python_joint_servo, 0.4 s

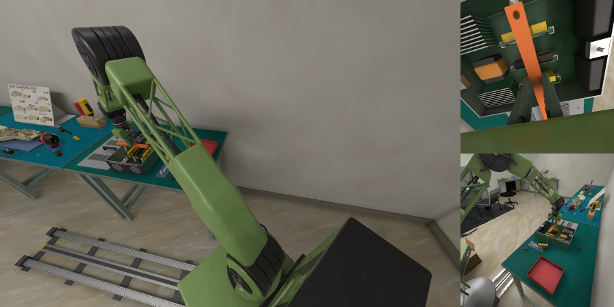R joints -9 44 87 0 49 -31, 941 145 100, 1 0 -100, -65 76 0, 19. Torso joints 566. Camera 4 142 693, 57 -47 -67, -63 -78 0
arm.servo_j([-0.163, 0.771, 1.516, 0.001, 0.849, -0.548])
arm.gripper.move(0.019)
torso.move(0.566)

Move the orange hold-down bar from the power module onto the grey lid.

arm.servo_j([-0.232, 0.867, 1.285, 0.000, 0.983, -0.478])
arm.gripper.move(0.012)
